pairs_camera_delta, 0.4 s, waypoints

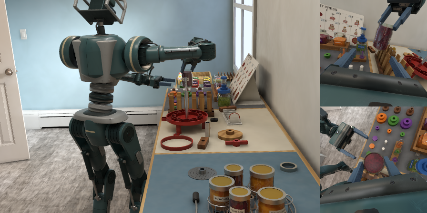R 161 -217 2294, -22 66 72, 88 -17 44, 59. L 69 -148 2374, 97 11 -23, -25 28 -93, 98. Base. Camera 699, -5 -96 -28

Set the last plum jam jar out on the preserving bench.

R: position x=-51 y=+16 z=+47 rotation rx=-0.7 ry=-9.5 rz=-2.7 grip=-10 | L: position x=+0 y=+0 z=+0
